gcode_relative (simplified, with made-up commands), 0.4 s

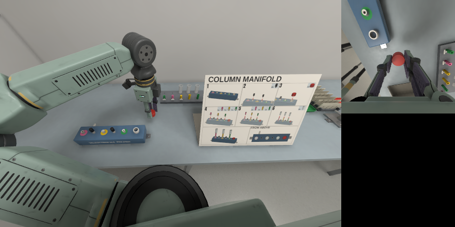R 565 12 119, 0 0 -100, 92 -38 0, 30. Base. Head -10 50. Camera 232 -13 485, 64 -11 -76, -18 -98 0

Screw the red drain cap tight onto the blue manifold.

G91 G1 X-37.0 Y62.8 Z-5.7 A0.0 B0.1 C28.7 S18.2
